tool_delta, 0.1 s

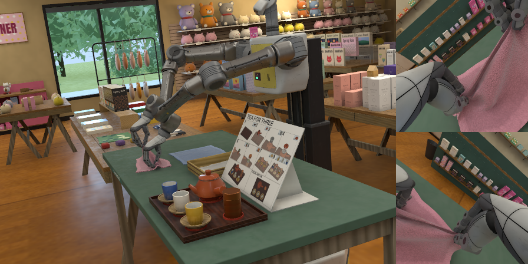R -354 504 2127, -1 100 0, -92 -1 -38, 1, tips 16 33 133, 24 48 134, 6 51 135, -11 51 132. L -280 573 1984, -1 100 0, 97 1 26, 1, tips 18 -46 132, 21 -64 136, 5 -62 135, -11 -57 131. Base. Camera 593, -2 21 98, 99 11 0

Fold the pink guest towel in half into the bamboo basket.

R500500499500500500499t504536484i495482490m500488493r500500500 L497499487500500500499t504468483i501526489m501510495r500500500 B500500500
